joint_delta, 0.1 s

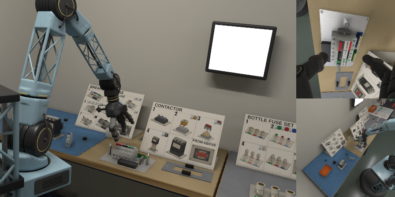R joints -28 11 -18 129 -15 31 -3, 577 48 140, 21 -16 -97, 89 45 12, 79, tips 0 -52 176, 30 118 163, 0 50 178, -30 121 160. Torso joints 489. Base. Camera -426 -976 680, 74 63 -23, 66 -74 11

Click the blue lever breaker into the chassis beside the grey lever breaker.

R462472521524491485537504t500498500i500505496m500501500r500502498 B500500500
